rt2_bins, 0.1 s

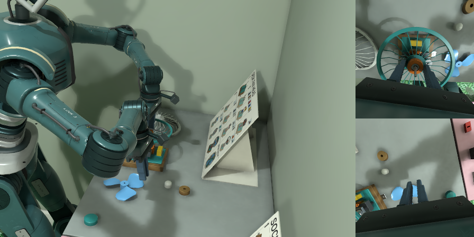R 373 -174 112, 16 -7 -98, -39 -92 0, 13. L 403 80 119, 0 0 -100, -44 -90 0, 47. Base. Camera 273 -1269 882, 15 87 -46, 99 -13 8

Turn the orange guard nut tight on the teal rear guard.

0 128 128 128 128 128 128 226 128 128 128 128 128 171 146 128 128 128
